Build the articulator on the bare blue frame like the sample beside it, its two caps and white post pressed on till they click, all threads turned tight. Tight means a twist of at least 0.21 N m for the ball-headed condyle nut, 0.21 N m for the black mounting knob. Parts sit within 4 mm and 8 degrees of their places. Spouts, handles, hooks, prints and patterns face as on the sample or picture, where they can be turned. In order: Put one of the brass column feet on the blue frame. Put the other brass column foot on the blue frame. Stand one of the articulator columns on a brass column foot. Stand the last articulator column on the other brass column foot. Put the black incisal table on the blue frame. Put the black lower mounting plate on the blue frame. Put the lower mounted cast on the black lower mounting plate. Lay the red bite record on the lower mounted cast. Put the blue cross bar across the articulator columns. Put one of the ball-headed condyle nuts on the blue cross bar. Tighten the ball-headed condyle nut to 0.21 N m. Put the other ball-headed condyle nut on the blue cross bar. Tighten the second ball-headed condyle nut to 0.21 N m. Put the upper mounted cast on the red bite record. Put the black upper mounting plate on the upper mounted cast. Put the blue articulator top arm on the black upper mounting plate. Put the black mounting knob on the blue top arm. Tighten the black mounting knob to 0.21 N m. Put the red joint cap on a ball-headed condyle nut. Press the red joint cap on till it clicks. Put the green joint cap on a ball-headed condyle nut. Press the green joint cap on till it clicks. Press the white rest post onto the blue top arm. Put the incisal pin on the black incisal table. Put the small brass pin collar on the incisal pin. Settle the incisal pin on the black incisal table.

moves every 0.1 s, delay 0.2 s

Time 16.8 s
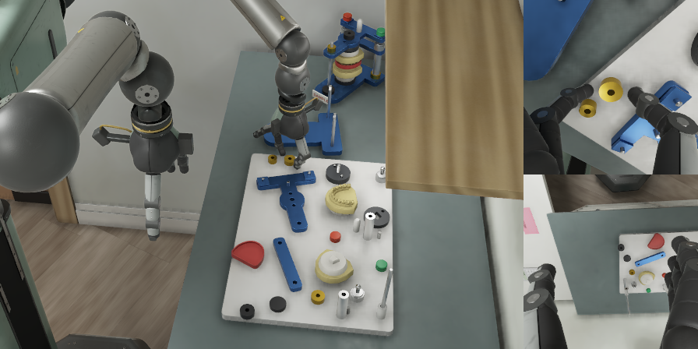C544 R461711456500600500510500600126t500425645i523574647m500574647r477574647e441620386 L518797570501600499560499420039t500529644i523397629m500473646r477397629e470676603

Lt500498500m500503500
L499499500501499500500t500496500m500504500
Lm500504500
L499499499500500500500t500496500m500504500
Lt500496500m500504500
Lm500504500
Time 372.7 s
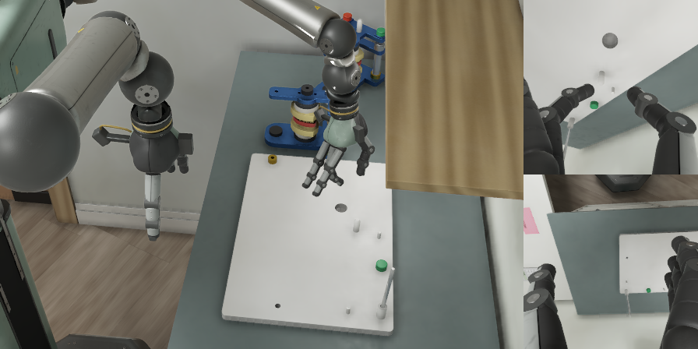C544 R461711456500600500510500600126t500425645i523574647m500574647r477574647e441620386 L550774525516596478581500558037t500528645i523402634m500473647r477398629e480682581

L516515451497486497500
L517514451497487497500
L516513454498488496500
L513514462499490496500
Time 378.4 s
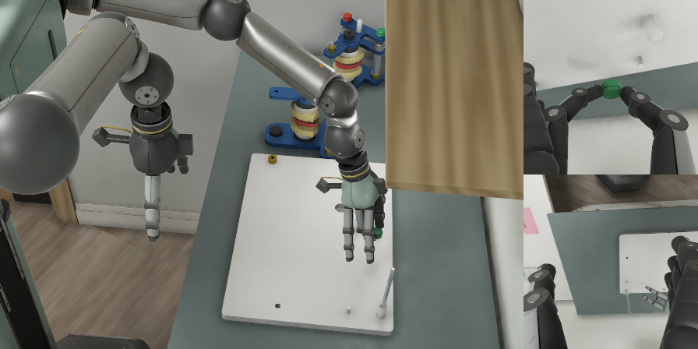C544 R461711455500600500510500600126t500425645i523574647m500574647r477574647e441620386 L558781506535592484542500591018t500520645i523414642m500484646r477415642e481691570

L487481549500482500500i500501500r500505502
L487481549500482500500i500503501r500504502
L487481548500481501500i500504502
L487481548500481501500i500504502e490488526
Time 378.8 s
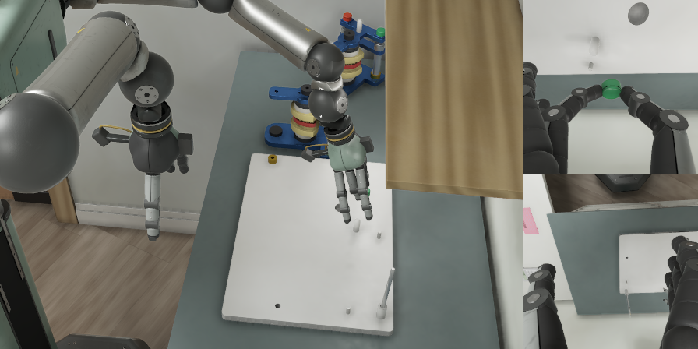C544 R461711455500600500510500600126t500425645i523574647m500574647r477574647e441620386 L554772528538592493517500599018t500520645i523416642m500484646r477420644e476688588

L487481549501481500500i500504502e489488525
L487481548501482500500
L487481547500483500500
L488481547500484500500
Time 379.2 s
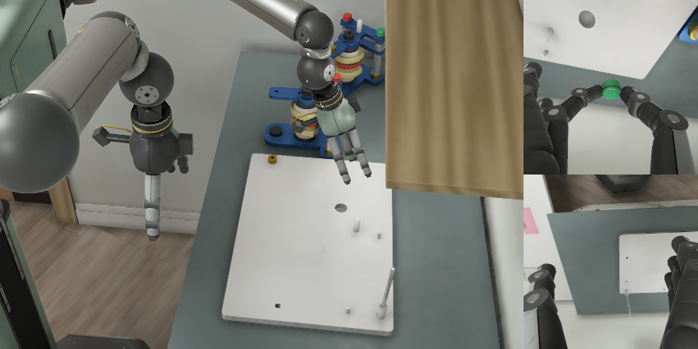C544 R461711455500600500510500600126t500425645i523574647m500574647r477574647e441620386 L549765549538592504489500599018t500520645i523421645m500484646r477422645e470684601

L488482546500485500500e487486520
L489485542500488500500e488483518
L491489535501491500500e490488514
L493498523501494501500
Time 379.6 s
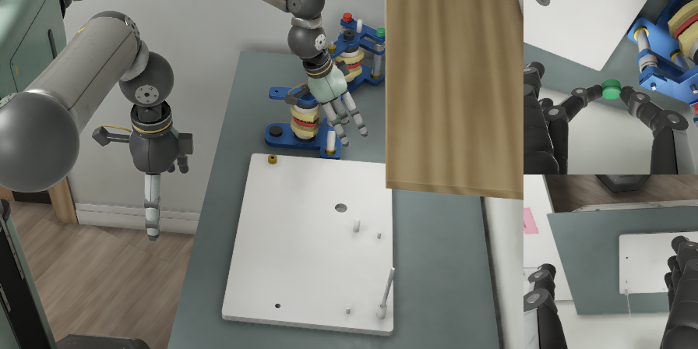C544 R461711456500600500510500600126t500425645i523574647m500574647r477574647e441620386 L544757570537592512466501594018t500520645i523422645m500484646r477422645e463678611

L496505512500496500500
L498505505500498500500
hold
hold
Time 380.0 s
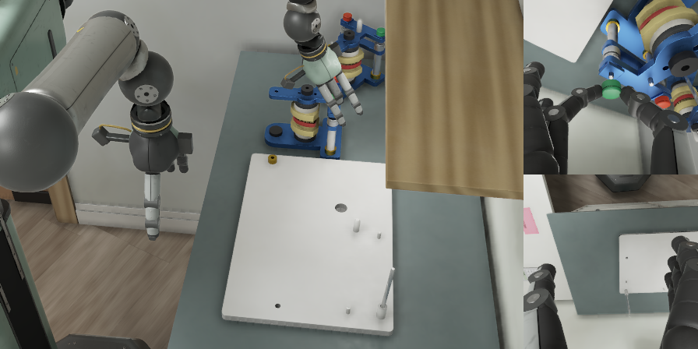C544 R461711456500600500510500600126t500425645i523574647m500574647r477574647e441620386 L542757580535592516458501591018t500520645i523422645m500484646r477422645e461678614

hold
hold
hold
L500499498
L501499497
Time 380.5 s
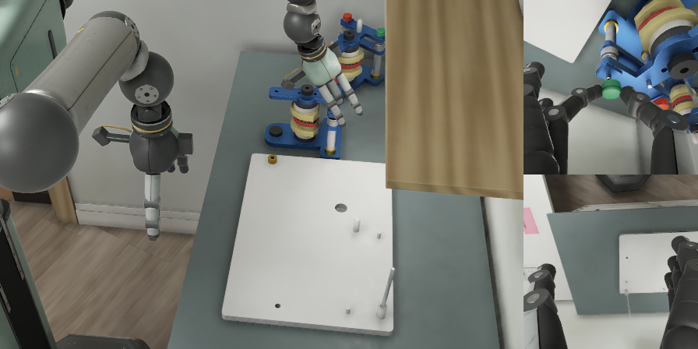C544 R461711456500600500510500600126t500425645i523574647m500574647r477574647e441620386 L542757580535592516458500591018t500520645i523422645m500484646r477422645e461678614

L500499497
hold
hold
hold
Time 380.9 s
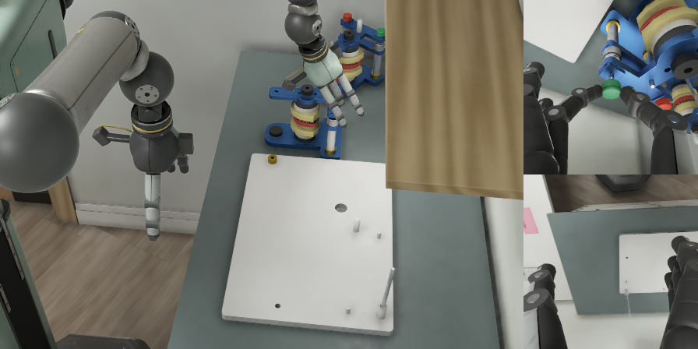C544 R461711456500600500510500600126t500425645i523574647m500574647r477574647e441620386 L543757579535592516458500591018t500520645i523422645m500484646r477422645e461678613

L499501500501500502500
L500503499502500504500e510496490
L500503499502500503500
L499503499e506495494
L498503500
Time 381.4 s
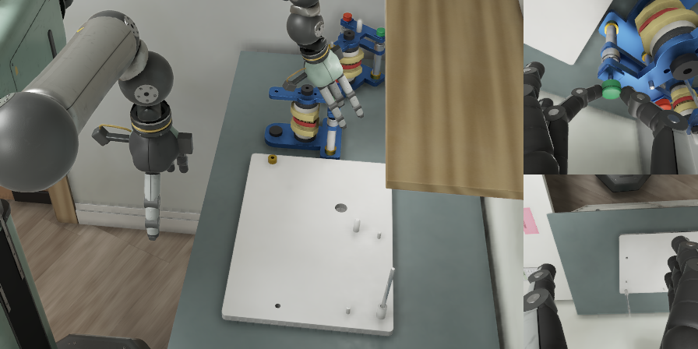C544 R461711456500600500510500600126t500425645i523574647m500574647r477574647e441620386 L543758579532593517458497591018t500520645i523422645m500484646r477422645e464677611

L498503500
L498503500
L499503500
hold
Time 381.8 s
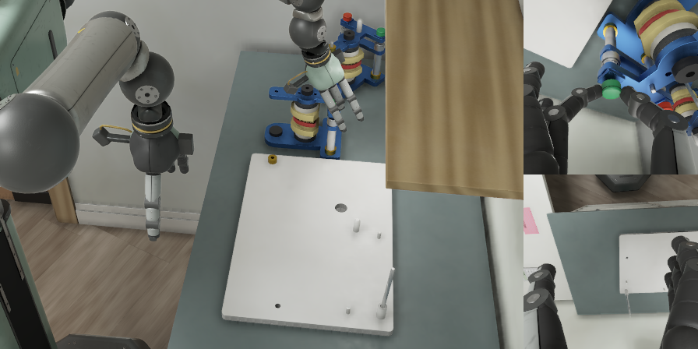C544 R461711456500600500510500600126t500425645i523574647m500574647r477574647e441620386 L543760579531593518458497591018t500520645i523422645m500484646r477422645e464676611

hold
hold
hold
hold
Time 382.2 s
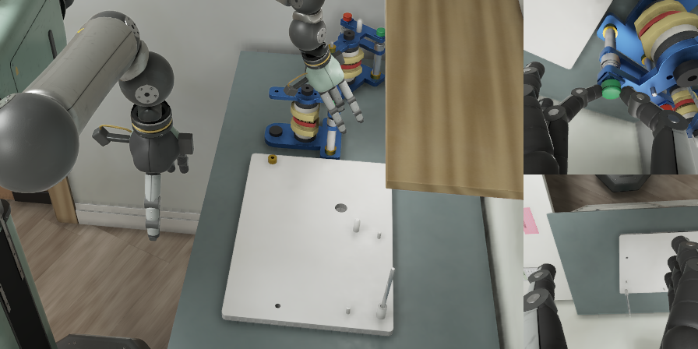C544 R461711455500600500510500600126t500425645i523574647m500574647r477574647e441620386 L543761579531593518458497591018t500520645i523422645m500484646r477422645e464677611

hold
hold
L498499500
hold
hold
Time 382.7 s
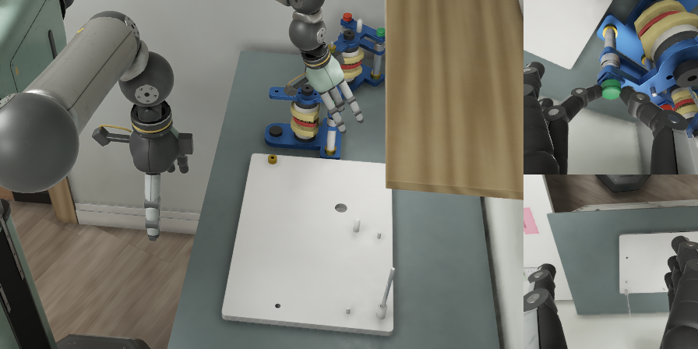C544 R461711456500600500510500600126t500425645i523574647m500574647r477574647e441620386 L543761579531593518458497591018t500520645i523422645m500484646r477422645e464677611

Lt500491497m500512496
Lt500497499m500504499
Lt500501500m500499500
hold
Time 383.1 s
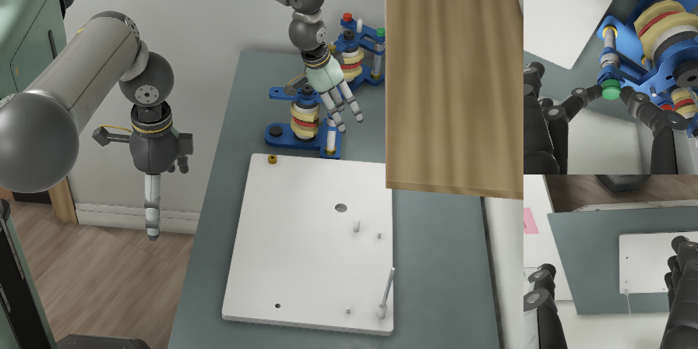C544 R461711456500600500510500600126t500425645i523574647m500574647r477574647e441620386 L543761579531593518458497591018t500520645i523422645m500484647r477422645e464677611

Lt500501500
Lt500501500m500500499
Lt500504500m500498499
L499498499t500506500i500492496m500494500r500492496
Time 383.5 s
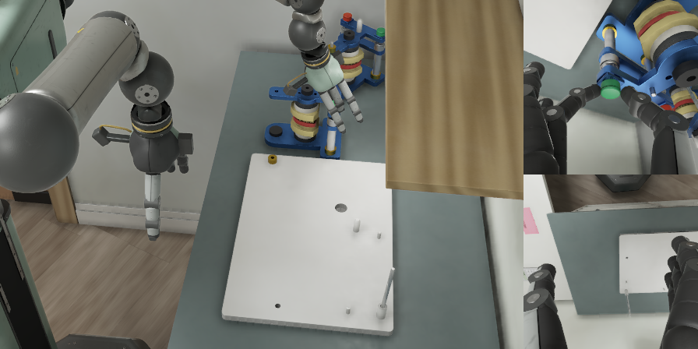C544 R461711456500600500510500600126t500425645i523574647m500574647r477574647e441620386 L543761579531593518458497591022t500521645i523422645m500481647r477422645e464677611

L499495500499500499500t500504500i500486492r500485491
L499492500498500498500t500502500i500485491m500497500r500484490
L498491500498500498500i500487491r500485490
L498491499499500498500i500489491r500488492
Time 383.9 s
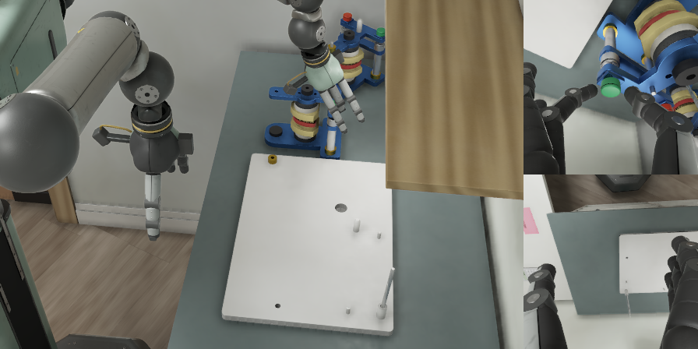C544 R461711456500600500510500600126t500425645i523574647m500574647r477574647e441620386 L543760579533593517458499591032t500525645i523410639m500476647r477410638e463676612

L499494499499500498500i500492493r500493495
L499497500i500494496r500496497
hold
Lr500499499
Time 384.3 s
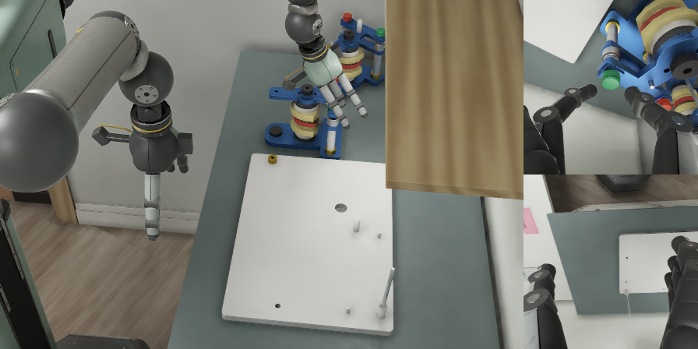C544 R461711456500600500510500600126t500425645i523574647m500574647r477574647e441620386 L542758579535593515458501591031t500525645i523399630m500476646r477398630e461676614

Lt500498500m500501500
Lt500495500m500505500
Lt500495500
Lt500495500m500505500
Lt500495500m500505500
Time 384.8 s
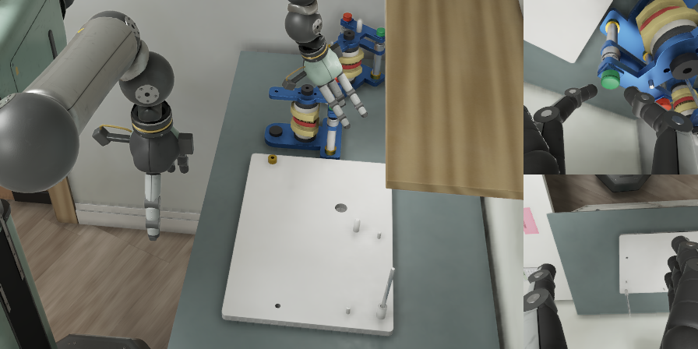C544 R461711456500600500510500600126t500425645i523574647m500574647r477574647e441620386 L542758579535593515458501591027t500523645i523398629m500479647r477399631e461676614

L499499498t500495500m500505500
Lt500495500m500505500
Lt500495500m500505500
Lt500495500m500505500
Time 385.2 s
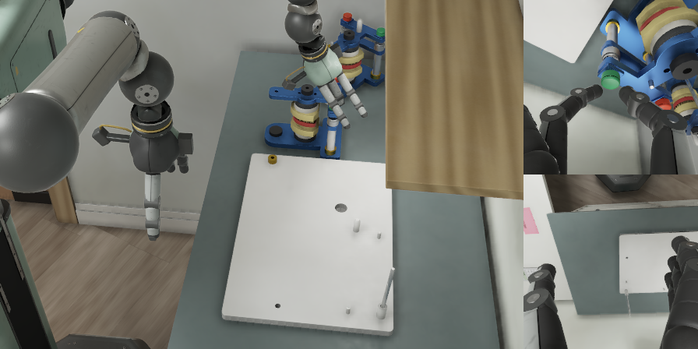C544 R461711456500600500510500600126t500425645i523574647m500574647r477574647e441620386 L543758579535593515458501591015t500518645i523398629m500485647r477399631e462676614

Lt500495500m500505500
Lt500495500m500505500
L498501500t500495500m500505500
L499503500t500495500m500505500
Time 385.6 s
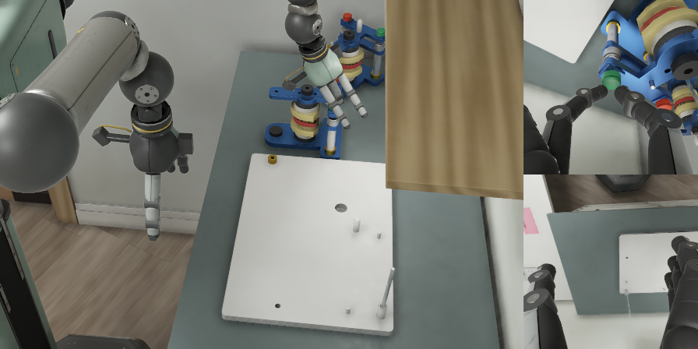C544 R461711456500600500510500600126t500425645i523574647m500574647r477574647e441620386 L543758579535593515458501591004t500512645i523398629m500490647r477399631e462676614

L499505500t500495498m500507497
L498507499t500491496i500503503m500513494r500500499
L498510499t500490495i500505504m500513493r500501501
L498512499t500489495i500505504m500513494r500501501
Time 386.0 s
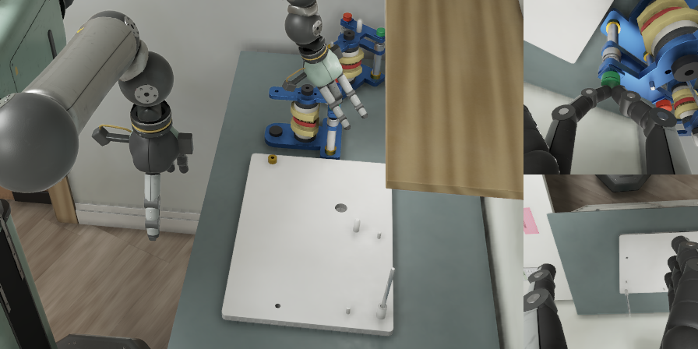C544 R460711456500600500510500600126t500425645i523574647m500574647r477574647e441620386 L543758579535592515458501591000t500510645i523398629m500496645r477399631e461676614

L498513500t500488494m500513494
L498515500t500487494i500504503m500514494r500501500
L498516500t500486493m500515493r500501501
L498517500t500485493r500501501
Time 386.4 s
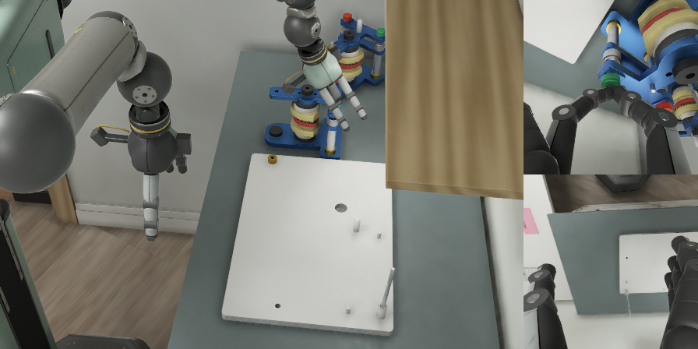C544 R460711455500600500510500600126t500425645i523574647m500574647r477574647e441620386 L543759579536592515458501591000t500510645i523403634m500498644r477401633e462677613

Lt500484493i500502502m500517492r500503502
Li500502501m500517491r500501501
L498512501t500483492i500502501m500519491r500501500
L498506501t500482492i500501500m500520490r500502501
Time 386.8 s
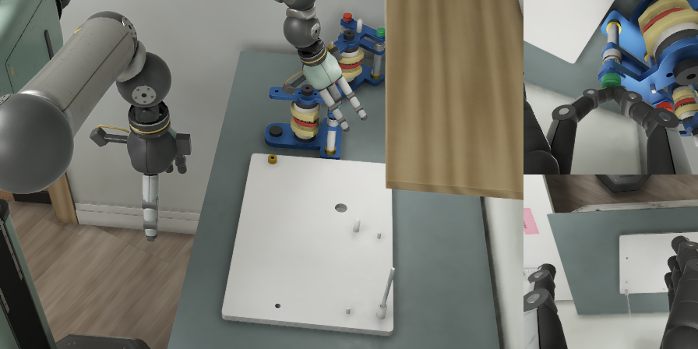C544 R460711455500600500510500600126t500425645i523574647m500574647r477574647e441620386 L543759579536592516458501591000t500510645i523406636m500498643r477404635e462677613

L498499500t500481491i500501501m500521489r500502501
L498493500m500522488r500504503
L498493500t500480490m500523487
Lt500480489i500502501m500524484r500503502
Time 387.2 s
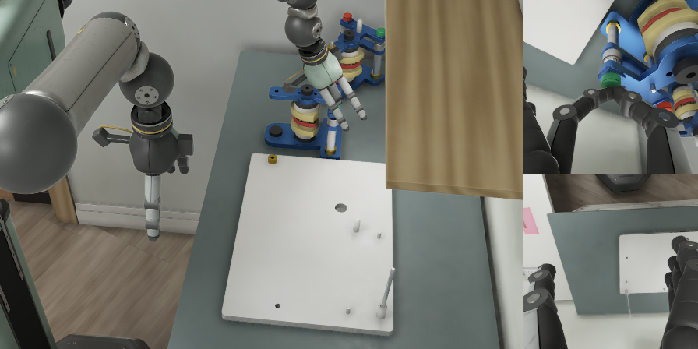C544 R461711455500600500510500600126t500425645i523574647m500574647r477574647e441620386 L543759579535593515458501591000t500510645i523408637m500498644r477406636e462677613

L497497499t500479489m500526483r500502501
Lt500479488m500527482r500502501
L499498499
L500492498t500487492i500497498m500517489r500497498
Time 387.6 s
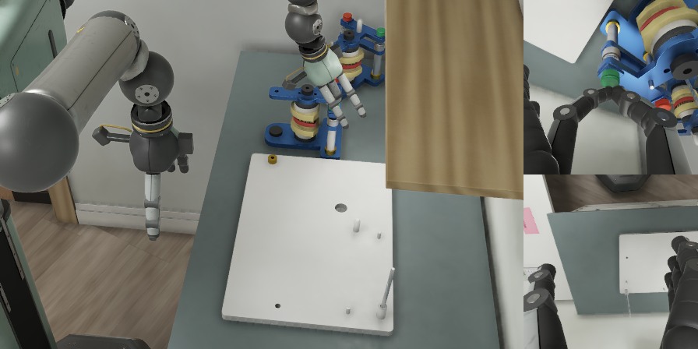C544 R461711456500600500510500600126t500425645i523574647m500574647r477574647e441620386 L542757579535593515458501591000t500509644i523410639m500497645r477410638e461676614

L500487496500501500500t500502498i500491494m500498498r500491494
L501490485500502500500t500513501i500489492m500483502r500489492
L502496471500504500500t500514501i500491493m500482503r500491493
L505504460500506500500e519500478
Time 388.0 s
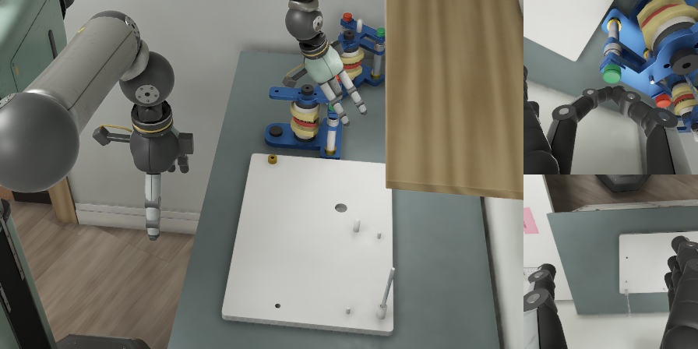C544 R461711456500600500510500600126t500425645i523574647m500574647r477574647e441620386 L543754578535593515459501591000t500510644i523404635m500495644r477404635e462675613

L506511453501508500500m500493501e521503474
L507514450500509500500t500502500m500498500r500499499
L506515450500510500500
L506513451500510500500
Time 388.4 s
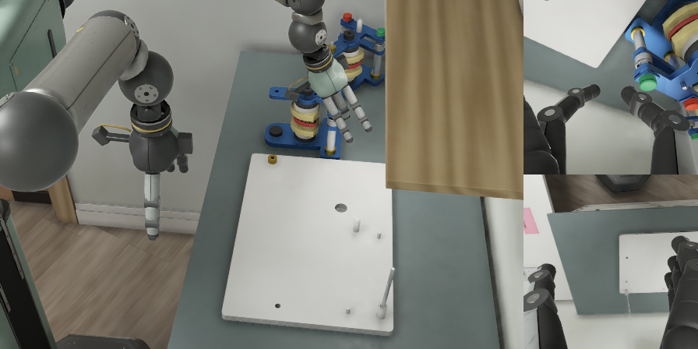C544 R461711456500600500510500600126t500425645i523574647m500574647r477574647e441620386 L545757560536593511469501595026t500522645i523398630m500479647r477398630e471677602

L506514451500510500500
L506516451500510500500
L506517451500510500500
L506521454500509500500
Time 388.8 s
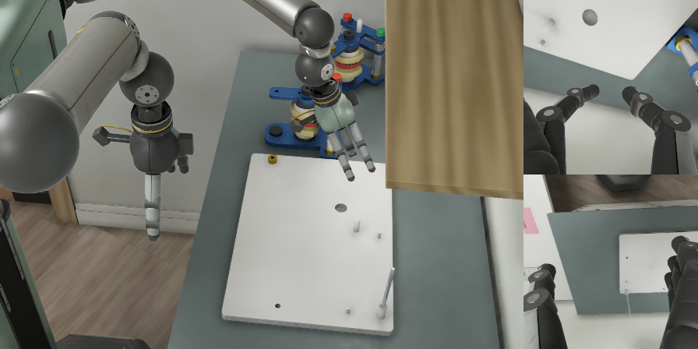C544 R461711456500600500510500600126t500425645i523574647m500574647r477574647e441620386 L548764538537593506483501599026t500522645i523398629m500479647r477398629e478681588

L505526459499507499500
L503528470499506499500e505514472
L501527481500504500500e502513478
L500523491e501510484
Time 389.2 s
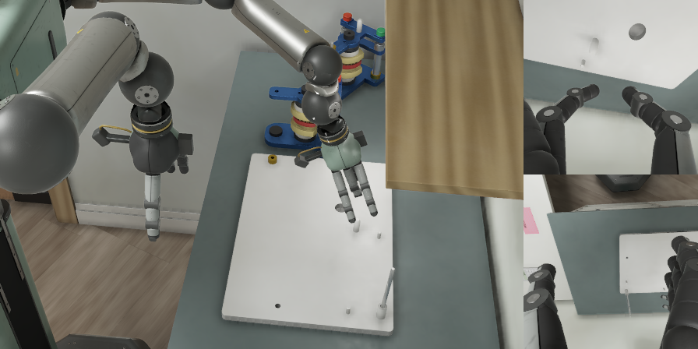C544 R461711455500600500510500600126t500425645i523574647m500574647r477574647e441620386 L551775519537593501495501600026t500522645i523398629m500479647r477398629e481687574

L499518497499501499500
L499509500499501499500
L499502501
hold
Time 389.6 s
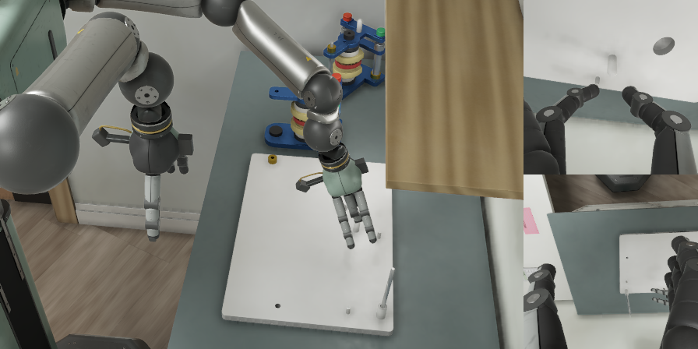C544 R461711455500600500510500600126t500425645i523574647m500574647r477574647e441620386 L551784515537593500498501600026t500522645i523398629m500479647r477398629e481690570

hold
L499504500
L499510500
L499516501
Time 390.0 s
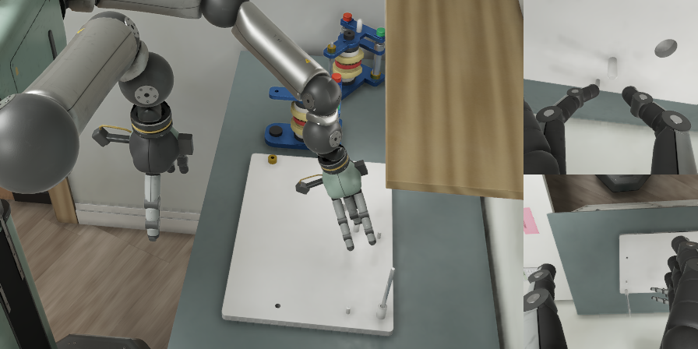C544 R461711455500600500510500600126t500425645i523574647m500574647r477574647e441620386 L552785515537593499499501600026t500522645i523398629m500479647r477398629e481691570

L499517501500500499500
L499514500
L499509500
L498504500
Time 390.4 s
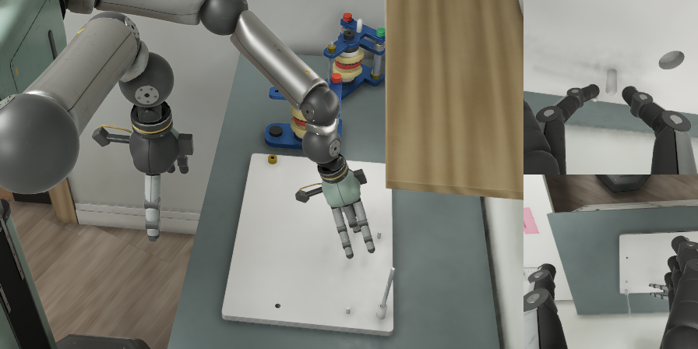C544 R461711455500600500510500600126t500425645i523574647m500574647r477574647e441620386 L552792515538593500498501600026t500522645i523398629m500479647r477398629e480694568

hold
hold
hold
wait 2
L499499501
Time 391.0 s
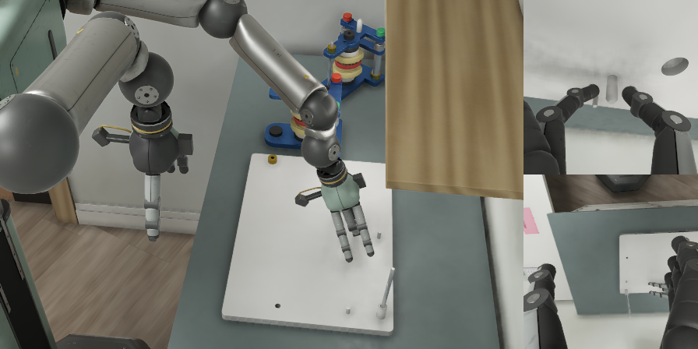C544 R461711455500600500510500600126t500425645i523574647m500574647r477574647e441620386 L552793515538593500498501600026t500522645i523398629m500479647r477398629e480695568

hold
L499499501
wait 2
Lt500496500m500504500
Lt500495500m500505500
Lt500495500m500505500
Lt500495500m500505500
Lt500495500m500505500
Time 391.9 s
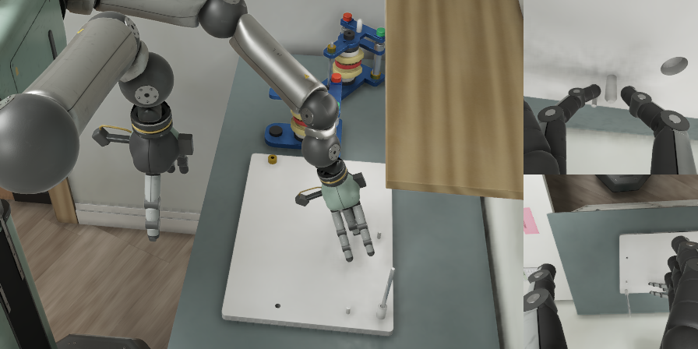C544 R461711455500600500510500600126t500425645i523574647m500574647r477574647e441620386 L552793515538593500498501600019t500519645i523398629m500483647r477398629e480695568

Lt500495500m500505500
Lt500495500m500505500
Lt500493497i500501501m500511495r500502502
Lt500486493i500504503m500523488r500505504
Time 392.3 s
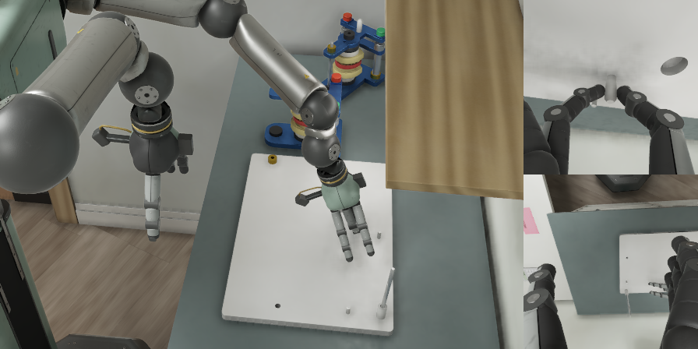C544 R461711455500600500510500600126t500425645i523574647m500574647r477574647e441620386 L552793515538593500498501600011t500515645i523398629m500486647r477398629e480695568

L499499501501499500500t500480489i500507506m500531481r500506505
Lt500481490i500506505m500530483r500506505
L499497500500500500500t500480491i500506505m500531483r500506505
L499492500t500481491i500506505r500506505
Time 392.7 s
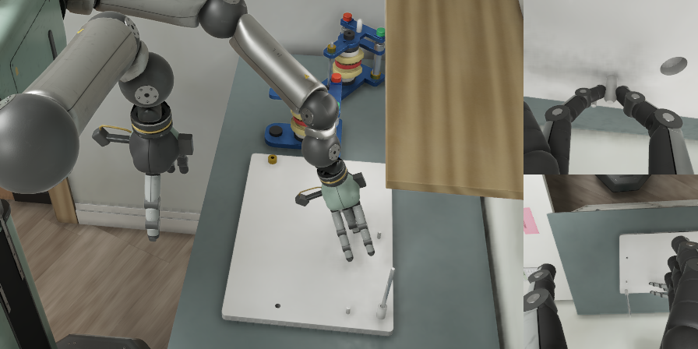C544 R461711455500600500510500600126t500425645i523574647m500574647r477574647e441620386 L552793515538593501498500600008t500513644i523402633m500488646r477402633e480695568

L499484501i500506504r500507505
L498475504
L497467507500499500500i500504502
L496460516500498500500i500505503r500502501
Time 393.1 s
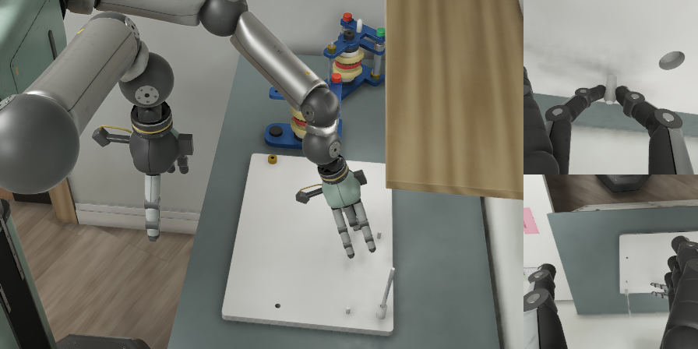C544 R461711455500600500510500600126t500425645i523574647m500574647r477574647e441620386 L552789515538593500498500600007t500513644i523410639m500488646r477410639e481692570

L494459524500498500500i500506503r500502501
L493461532500498500500i500506503r500502501e495477531
L492465539500497500500r500503502
L492471543500496501500i500505502r500504502
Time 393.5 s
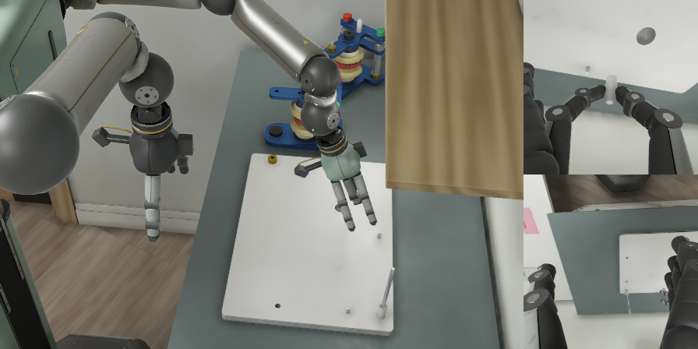C544 R461711455500600500510500600126t500425645i523574647m500574647r477574647e441620386 L550772523538592501496501600007t500513644i523416642m500488646r477413641e479683582

L491476546500496501500
L491480547500496500500
L490483549500496500500i500502501r500502501
L490484549500496500500
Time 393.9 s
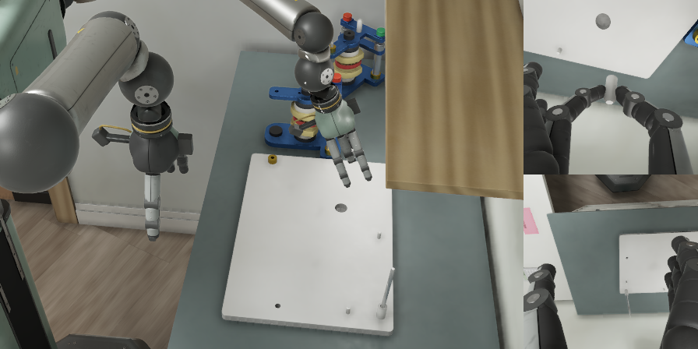C544 R461711455500600500510500600126t500425645i523574647m500574647r477574647e441620386 L547760543538592503490501600007t500513644i523421644m500488646r477417643e473678598

L489485550501496500500r500503501
L490486549501496500500e479490526
L491487549500496500500
L490488549500496500500r500502501
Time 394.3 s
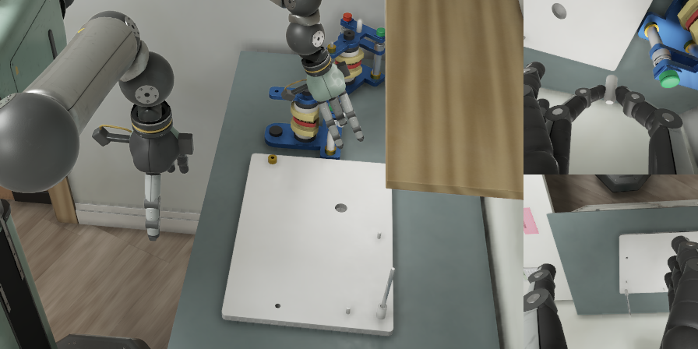C544 R461711456500600500510500600126t500425645i523574647m500574647r477574647e441620386 L543754565538592506484500599007t500513644i523422645m500488646r477420644e463674612

L490490548500497501500
L491498541500498501500
L493506532500498500500
L495512519
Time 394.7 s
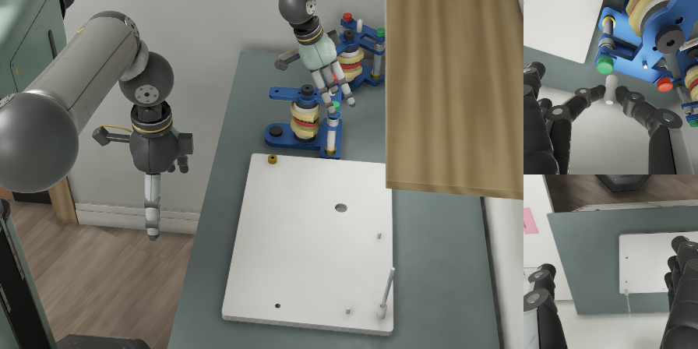C544 R461711456500600500510500600126t500425645i523574647m500574647r477574647e441620386 L540749586537593507480500598007t500513644i523422645m500488646r477422645e452672622

L498513507
L498508501
hold
hold
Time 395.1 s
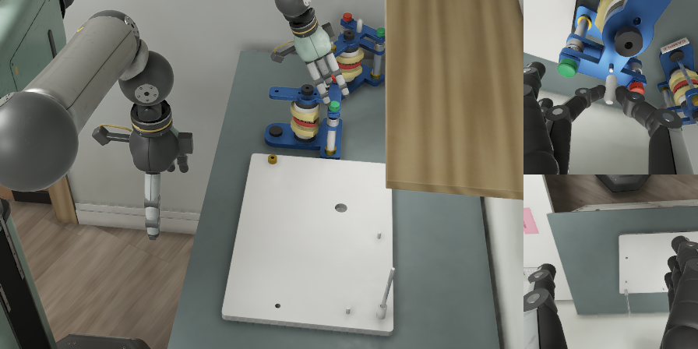C544 R461711456500600500510500600126t500425645i523574647m500574647r477574647e441620386 L539755594537593508478500598007t500513644i523422645m500488646r477422645e449674624

L499499499
hold
L499502500498500498500
L498503500496500497500
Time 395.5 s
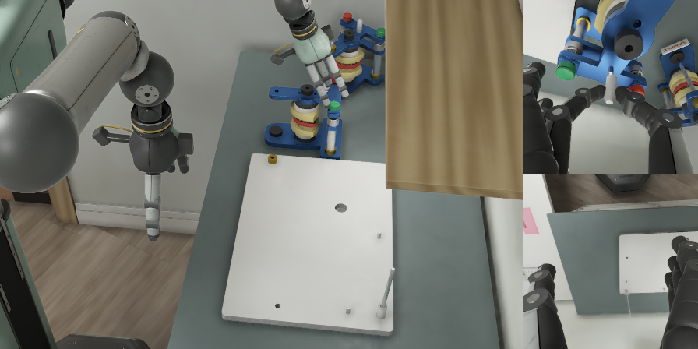C544 R461711456500600500510500600126t500425645i523574647m500574647r477574647e441620386 L539755594537593508478500598007t500513644i523422645m500488646r477422645e449674624

L498503500496500497500
L499502499
L499502499
L499502498
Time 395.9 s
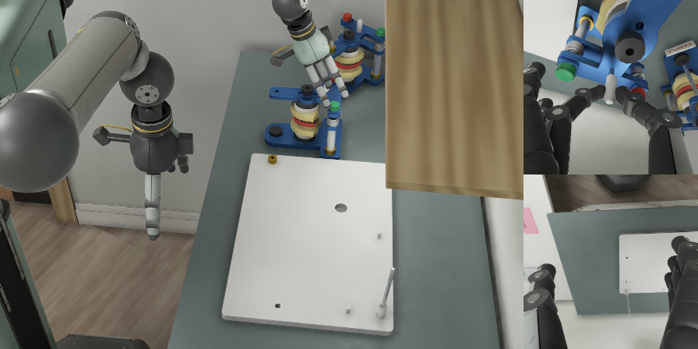C544 R461711456500600500510500600126t500425645i523574647m500574647r477574647e441620386 L539757594540592504478506597007t500513644i523422645m500488646r477422645e446675626

L499502499
L498502499
hold
hold
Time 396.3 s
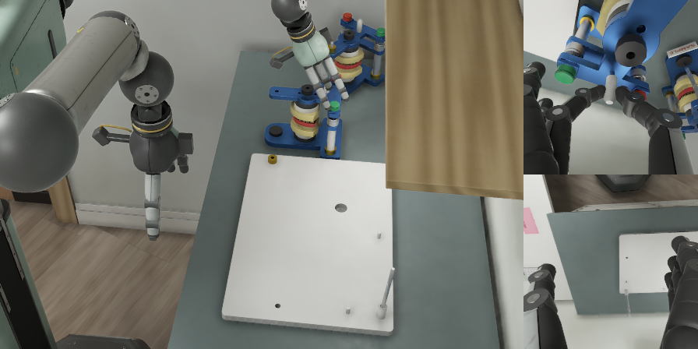C544 R461711456500600500510500600126t500425645i523574647m500574647r477574647e441620386 L539758594540591504478506597007t500513644i523422645m500488646r477422645e446675626

hold
L499499499
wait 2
L499499498
hold
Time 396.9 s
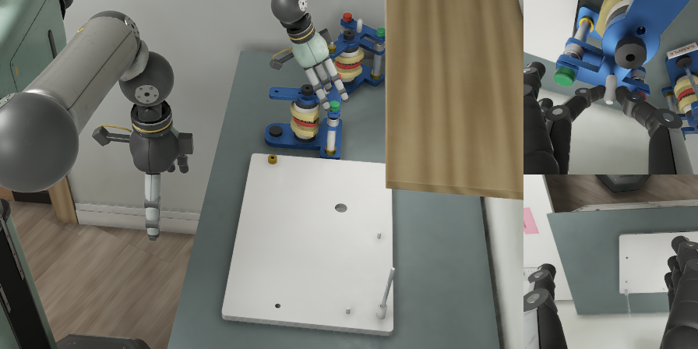C544 R461711456500600500510500600126t500425645i523574647m500574647r477574647e441620386 L539758594540591504478506597007t500513644i523422645m500488646r477422645e446675626

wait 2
L499500499t500476487m500538475
L499502499t500474486m500540473
L499502499
L499502499t500474485
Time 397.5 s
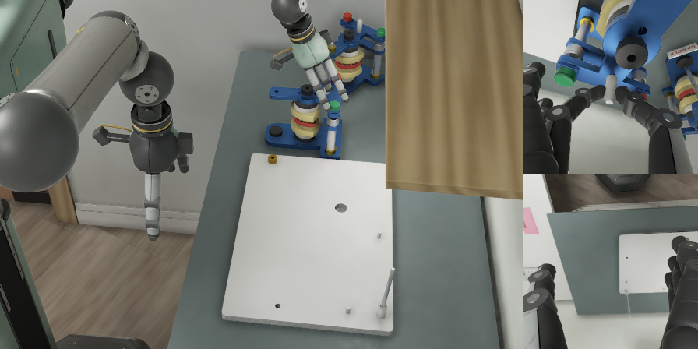C544 R461711456500600500510500600126t500425645i523574647m500574647r477574647e441620386 L539759594540592504478506597007t500513644i523422645m500488646r477422645e447676626

L499503499
L498505499
L498507499
L498509499
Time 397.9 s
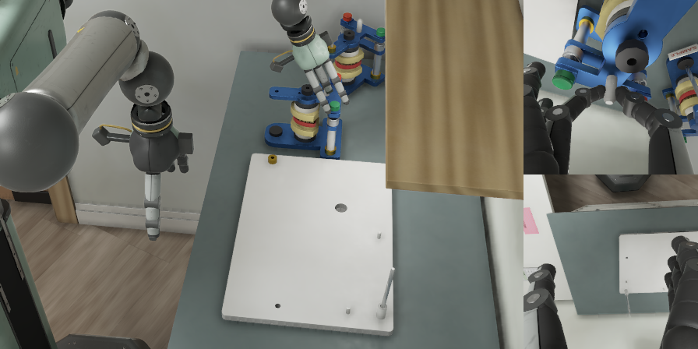C544 R461711456500600500510500600126t500425645i523574647m500574647r477574647e441620386 L539760594541591504478506597007t500512644i523422645m500488646r477422645e447676626

L498511499
L498513500
L498514500
L498515500
